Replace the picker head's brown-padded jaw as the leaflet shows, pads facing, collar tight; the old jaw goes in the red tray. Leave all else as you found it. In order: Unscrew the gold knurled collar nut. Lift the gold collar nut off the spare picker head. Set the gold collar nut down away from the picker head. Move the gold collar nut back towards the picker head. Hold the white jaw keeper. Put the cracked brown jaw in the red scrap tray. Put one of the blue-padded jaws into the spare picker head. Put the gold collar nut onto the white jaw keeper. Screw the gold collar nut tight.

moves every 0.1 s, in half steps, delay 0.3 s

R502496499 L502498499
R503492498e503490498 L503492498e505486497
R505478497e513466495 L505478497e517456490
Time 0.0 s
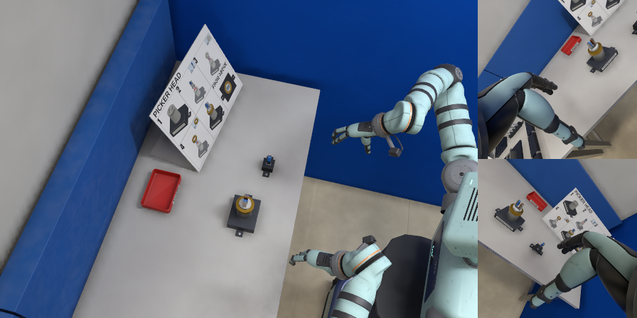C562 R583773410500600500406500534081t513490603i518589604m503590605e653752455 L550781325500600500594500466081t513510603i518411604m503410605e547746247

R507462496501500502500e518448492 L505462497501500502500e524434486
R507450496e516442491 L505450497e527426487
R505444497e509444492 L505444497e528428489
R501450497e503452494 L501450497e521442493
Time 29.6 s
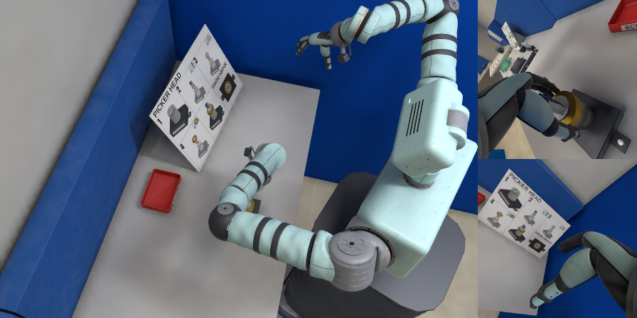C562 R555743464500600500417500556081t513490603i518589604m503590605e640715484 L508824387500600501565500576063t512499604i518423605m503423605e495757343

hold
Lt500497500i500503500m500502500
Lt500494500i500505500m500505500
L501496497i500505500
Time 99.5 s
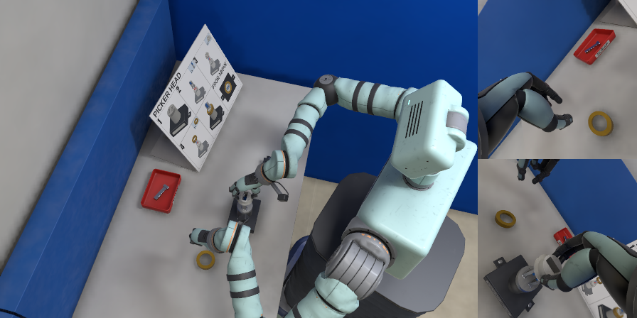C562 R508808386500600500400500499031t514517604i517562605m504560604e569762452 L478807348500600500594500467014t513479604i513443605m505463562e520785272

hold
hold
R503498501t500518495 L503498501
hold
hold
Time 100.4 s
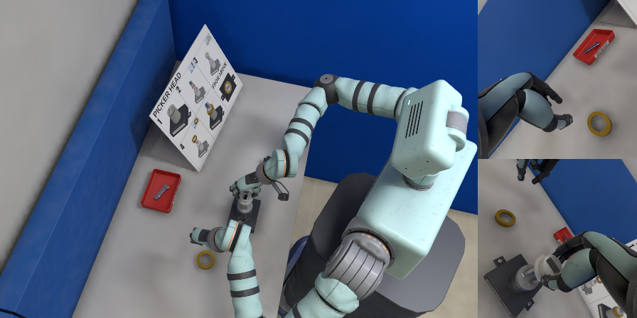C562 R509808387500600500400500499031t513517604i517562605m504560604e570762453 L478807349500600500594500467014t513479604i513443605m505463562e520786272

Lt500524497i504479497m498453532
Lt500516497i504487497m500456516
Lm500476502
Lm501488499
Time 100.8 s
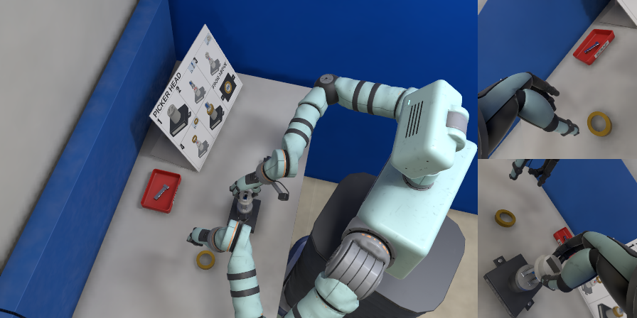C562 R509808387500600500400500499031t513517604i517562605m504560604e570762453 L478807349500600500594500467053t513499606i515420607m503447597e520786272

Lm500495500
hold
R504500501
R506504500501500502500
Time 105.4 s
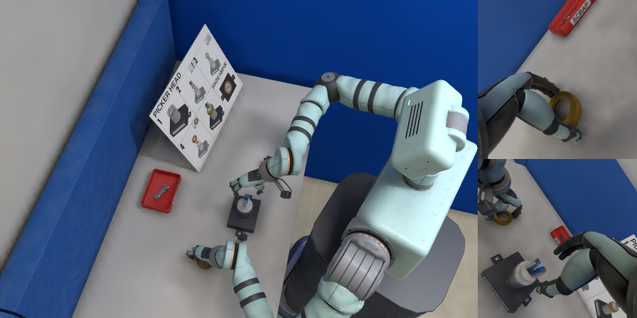C562 R510807389498600500400498501054t513506604i518572605m504572605e571763454 L478845349500600500594500467069t513501605i518420606m504420605e532795273

R552484590501518497500
R550484591502518499500
R551484590499516498500
R552484590499516498500
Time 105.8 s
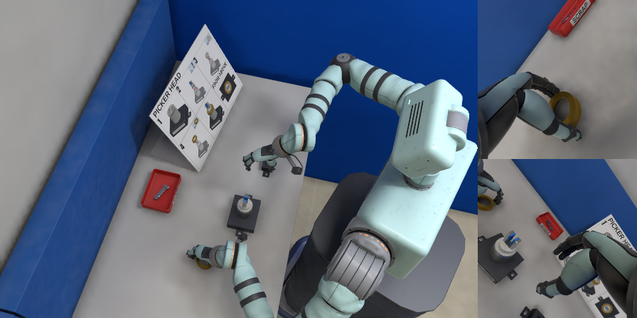C562 R520800408498600500401499512054t513506604i518572605m504572606e581757468 L478845349500600500594500467069t513501605i518420606m504420605e532795273

R551486590501518497500
R550484591501518497500 L502498499
R550484591501516497500
R549486589500516500500
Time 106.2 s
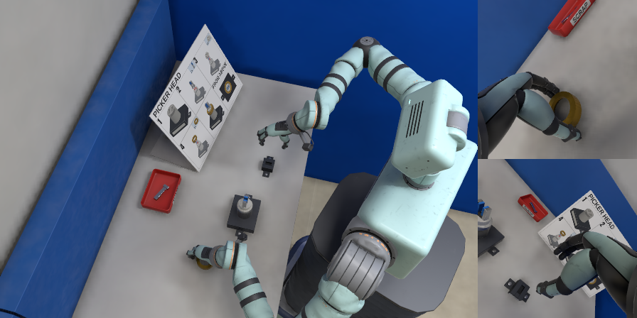C562 R530797425499600500403499523054t513506604i518572605m504572606e598752480 L478845349500600500594500467069t513501605i518420606m504420605e532795273

R547486583500516500500
R538488565501514497500
R526490544502510499500
R514494522500504500500
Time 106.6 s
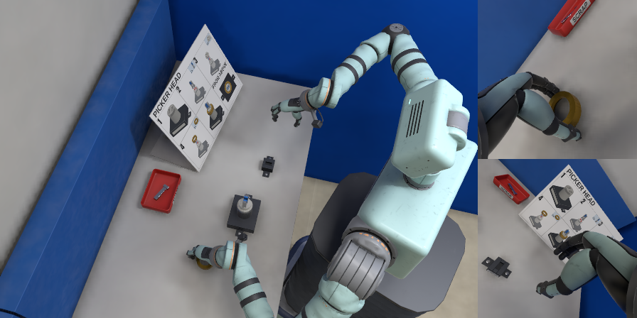C562 R540794445499600500406499535054t513506604i518572605m504572606e619745487 L478845349500600500594500467069t513501605i518420606m504420605e532795273

hold
hold
hold
hold
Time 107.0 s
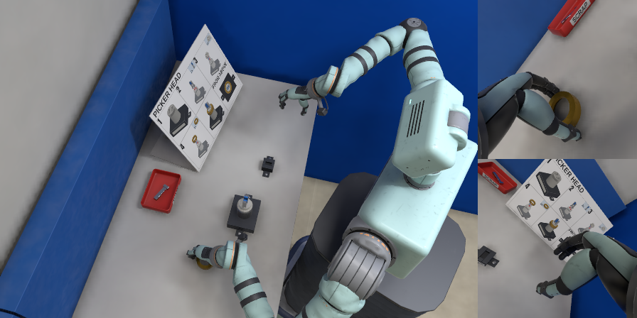C562 R546792455499600500409500541054t513506604i518572605m504572606e629740488 L478845349500600500594500467069t513501605i518420606m504420605e532795273

hold
R501498497 L499496498
hold
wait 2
R501496497 Lt500496500i500505500m500506500
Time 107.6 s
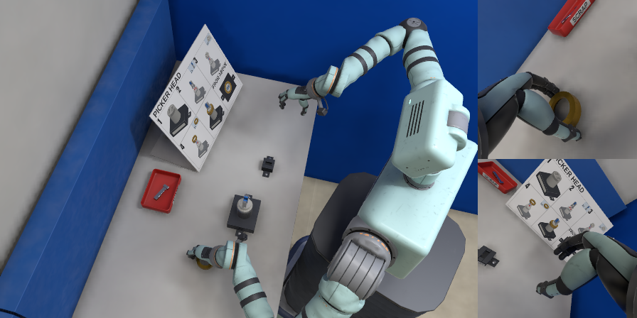C562 R546792455500600500409500541054t513506604i518572605m504572606e629740488 L478845349500600500594500467069t513501605i518420606m504420605e532795273

Lt500490500i500510500m500511500
Lt500490500i500511500m500511500
Lt500492500i500504500m500505500
Lt500501500i500499500m500501500
Lt500493500i500504500m500503500
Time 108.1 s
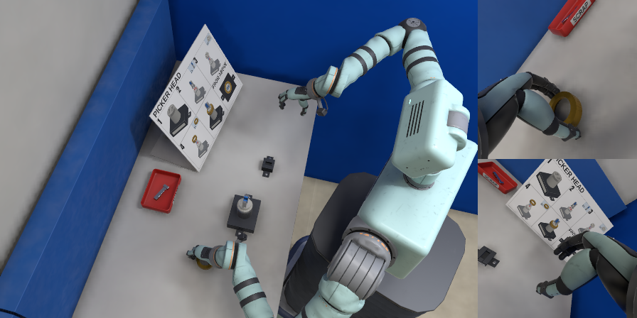C562 R546792455500600500409500541054t513506604i518572605m504572606e629740488 L478845349500600500594500467061t513498605i518424606m504425605e532795273

Lt501483499i500511499m500506499
Lt501476497i500515498m500508498
Lm500508498
Lt501476496i499515498m500510498
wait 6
L502484499
L502462499
L502434499
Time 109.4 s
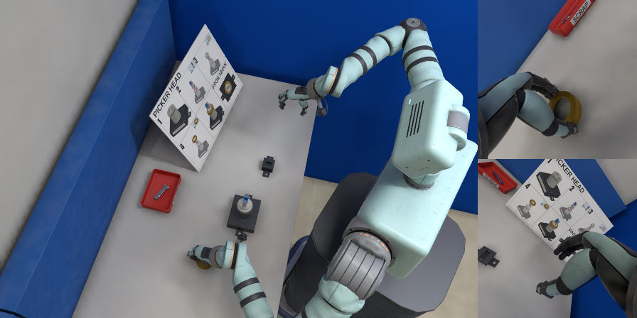C562 R546792455500600500409500541054t513506604i518572605m504572606e629740488 L478845349500600500594500467051t513493604i517430605m503430605e532795273

L502410499
L502398499e471478496
L503394501e464476500
L510398511e463482515
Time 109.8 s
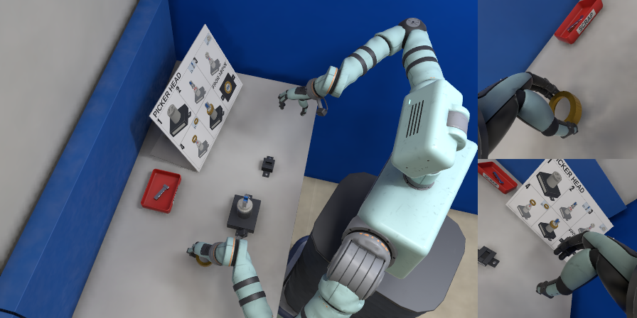C562 R546792455500600500409500541054t513506604i518572605m504572606e629740488 L478835349500600500594500467051t513493604i517430605m503430605e530794272

L523406528e460494536
L538426548
L552452566
L562474578
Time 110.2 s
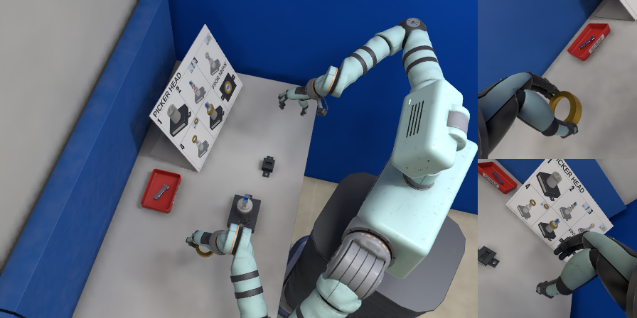C562 R546792455500600500409500541054t513506604i518572605m504572606e629740488 L480814351500600501594500467051t513493604i517430605m503430605e524789273

L566488583
L566494583
L567496580
L563498575
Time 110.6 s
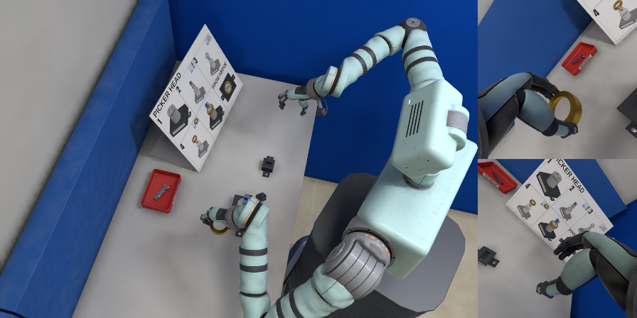C562 R546792455500600500409500541054t513506604i518572605m504572606e629740488 L491805365500600500594500467051t513493604i517430605m503430605e518794288

L553498566e534522583
L537506544e517508547
L520518520e492494507
L508520504e483492489
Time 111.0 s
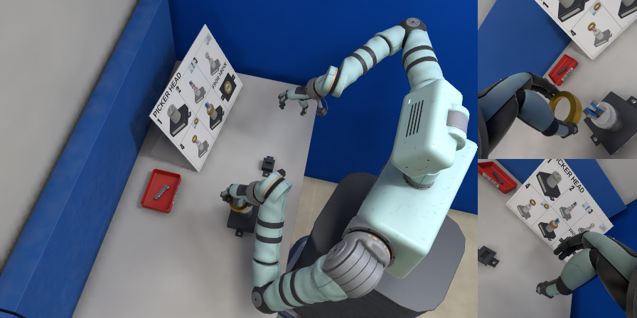C562 R546792455500600500409500541054t513506604i518572605m504572606e629740488 L503805381500600500594500467051t513493604i517430605m503430605e523802311

Le488494491
hold
hold
hold
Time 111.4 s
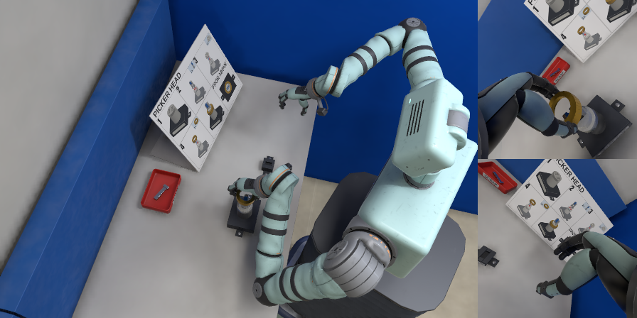C562 R546792455500600500409500541054t513506604i518572605m504572606e629740488 L509809388500600500594500467051t513493604i517430605m503430605e524802316

L502512499499500498500
L502528499
L501536497499500498500
L501538497
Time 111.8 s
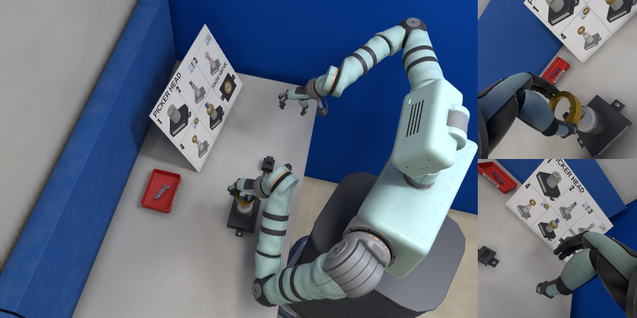C562 R546792455500600500409500541054t513506604i518572605m504572606e629740488 L509809388500600500594500467051t513493604i517430605m503430605e524802315

L501532497
L501524497
L501510497
L501500497e490494497
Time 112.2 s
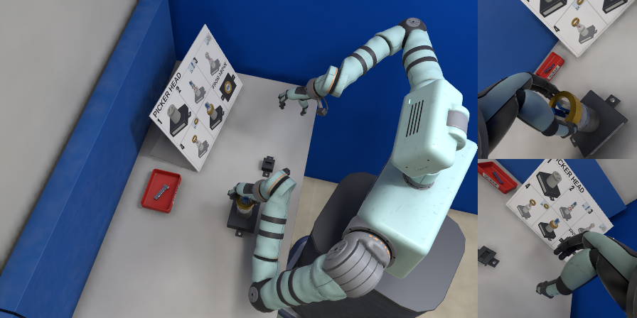C562 R546792455500600500409500541054t513506604i518572605m504572606e629740488 L509818388501600499594498467051t513493604i517430605m503430605e521801311

hold
hold
L501502497
L501508497
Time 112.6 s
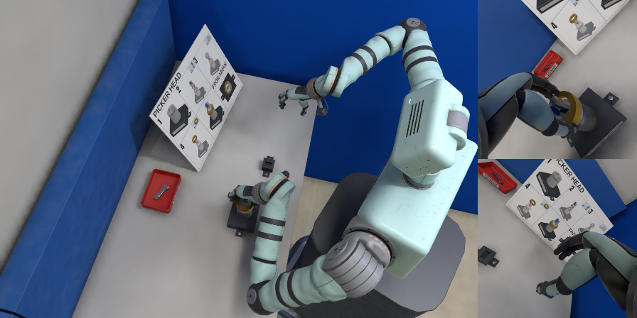C562 R546792455500600500409500541054t513506604i518572605m504572606e629740488 L509821388501600499594498467051t513493604i517430605m503430605e520800309

L501510497
L499510498
L499510498
L501506497
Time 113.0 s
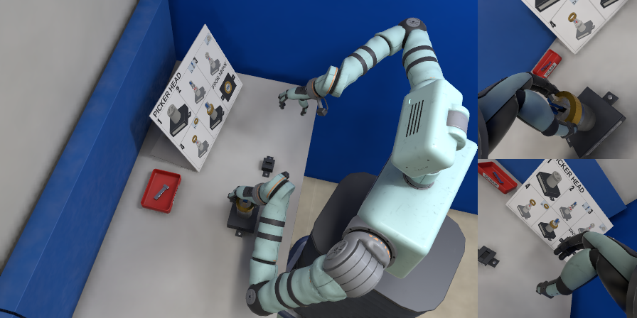C562 R546792455500600500409500541054t513506604i518572605m504572606e629740488 L509822387502600499594498467051t513493604i517430605m503430605e519799309

L501502497
hold
hold
L502498499500524500500
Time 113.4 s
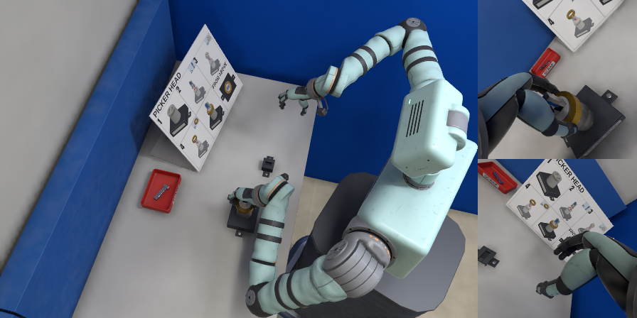C562 R546792455500600500409500541054t513506604i518572605m504572606e629740488 L509825387501600499594498467051t512493604i517430605m503430605e519799308

L502498499500550500500
L501500497500574500500
L501500497502592499500
L501498497502600499500
L501498497501602497500
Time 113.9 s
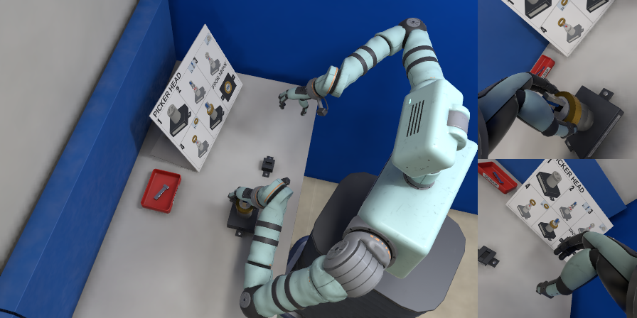C562 R546792455500600500409500541054t513506604i518572605m504572606e629740488 L509825387501600499587499450051t512493604i517430605m503430605e513794304

L501500497501602497500
L501498497501604497500
L499498498501602497500
L499498498501600497500t500476497m502509499
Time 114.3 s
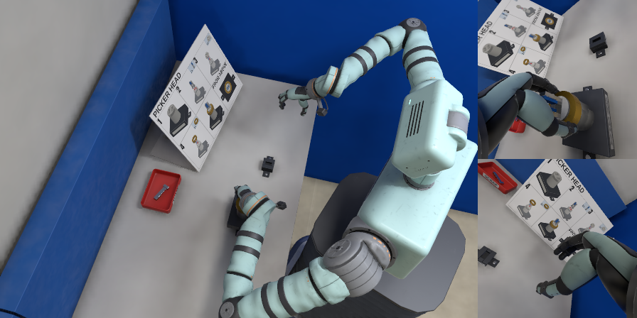C562 R546792455500600500409500541054t513506604i518572605m504572606e629740488 L509825387500600498541499409051t513494604i517430605m503430605e500776293

L499498498501600497500
L498498501501602497500t499478497
L500498500501602497500t499479498i500514499m500508499
L500496500500602500500i499513499
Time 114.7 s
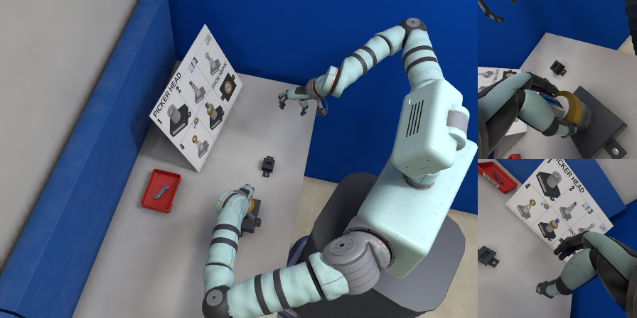C562 R546792455500600500409500541054t513506604i518572605m504572606e629740488 L509825387499600499457499410051t513493604i517430605m503430605e492761297

L500498500500602500500t499477497i499515498m500509498
L501498502500602500500t499475496i499517498m501510498
R502498499 L501496502500602500500t500472495i499519497m501512498
L501496502498602501500t500471495i499520497
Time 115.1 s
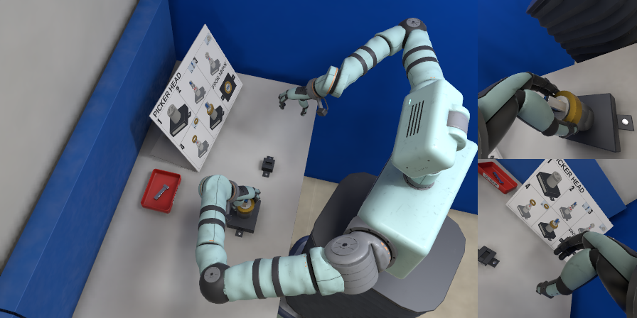C562 R546792455500600500409500541054t513506604i518572605m504572606e629740488 L509825387500600500407500464051t513493605i518429605m504430605e490762311

L501498502498602501500
L503496501500604500500t500472495
L503496501501602502500
L503498501501602502500
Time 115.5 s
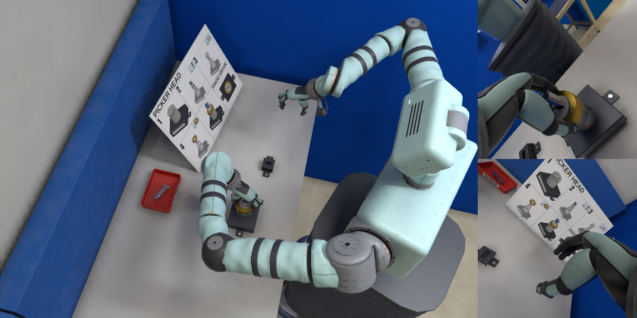C562 R546792455500600500409500541054t513506604i518572605m504572606e629740488 L509825387501600500408500539051t513493605i518429605m504430605e492761329

L503498501498602501500t500473495i500519497
L503496503498604501500t499474496i500518498m500511498e511492530
L503496501501604502500e504482522
L503496501501604502500t500477497i499517498
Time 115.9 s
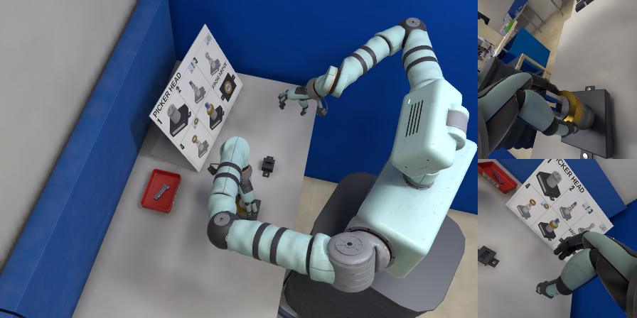C562 R546792455500600500409500541054t513506604i518572605m504572606e629740488 L509825387500600501460499592051t513493605i518429605m504430605e495759341

L503498501500602500500t501478497i499516498m500510498e499498496
L504498501500598500500t501479497i499515498
L504496501500582500500
L504496499500562500500t502474496i499518498m501512498
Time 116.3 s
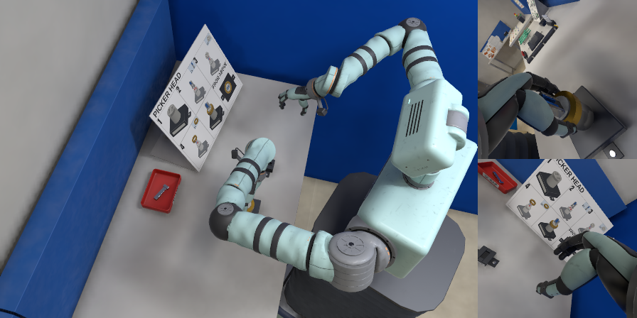C562 R546792455500600500409500541054t513506604i518572605m504572606e629740488 L508825387500600500536500593051t511493605i518429605m504429606e495757345

L504496499501536502500t502473495i499519497m501512497
Lt502472495
Li499519497
Lt501473495
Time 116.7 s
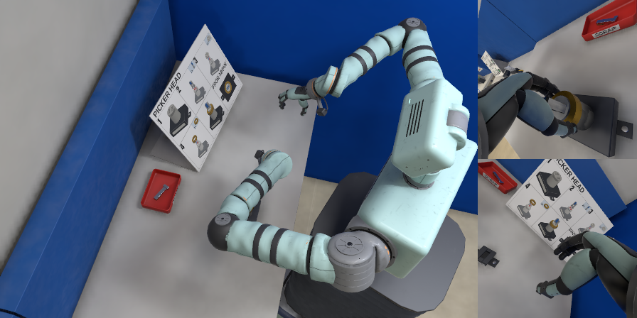C562 R546792455500600500409500541054t513506604i518572605m504572606e629740488 L509825387501600500583499556051t512493605i518429605m504429605e494760339

Lt501479497i499514498m500509498
L503498501t500493500i500505500m500503500
Lt500501500i500499500m500499500
Lt500501500i500499500m500499500
Lt500502500i500499500m500499500
Lt500502500i500498500m500498500
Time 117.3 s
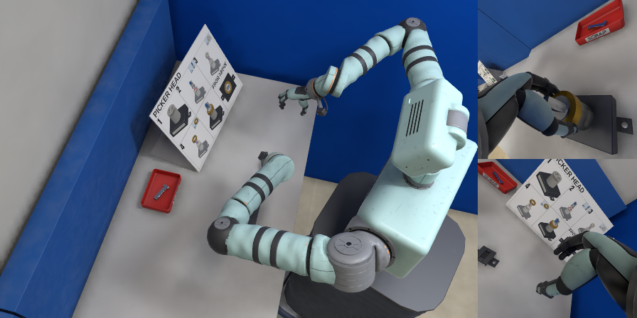C562 R546792455500600500409500541054t513506604i518572605m504572606e629740488 L509825387500600500586500551052t512493605i518429605m504429605e494761338

Lt500505500i500496500m500495500
Lt500504500i500495500m500495500
L501496497i500497500m500497500
Lt500501500i500499500
hold
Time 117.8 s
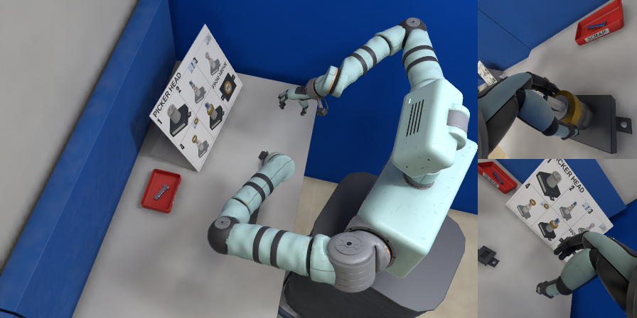C562 R546792455500600500409500541054t513506604i518572605m504572606e629740488 L509825387500600500586500551060t512497605i518424605m504424605e495761338

L501498497
L501498497500496500500
L501498497500476500500
L501498497500450500500
L501498497499422498500
L502496499499402498500
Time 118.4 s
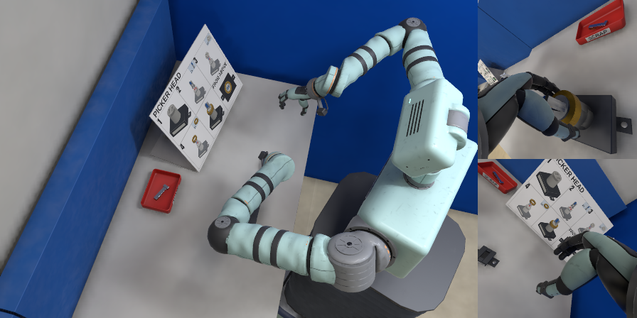C562 R546792455500600500409500541054t513506604i518572605m504572606e629740488 L509825387500600500584500554064t512499605i518422605m504422605e495761338

L499496498500394500500
L499496498500392500500e501490508
L501496496500392500500
L501498496500394500500
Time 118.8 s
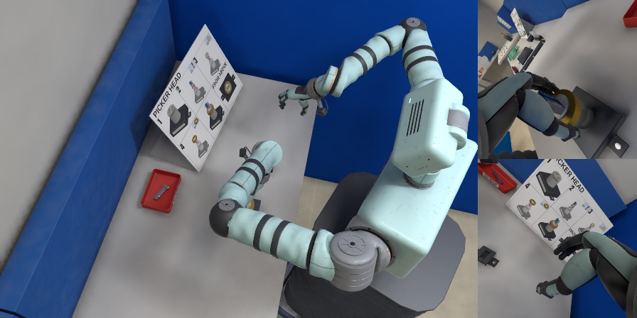C562 R546792455500600500409500541054t513506604i518572605m504572606e629740488 L509825387500600500537500593064t512499605i518422605m504422605e495754346

L499498498502394499500
L499498498502394499500
L501498496501394497500
L501496496501394497500
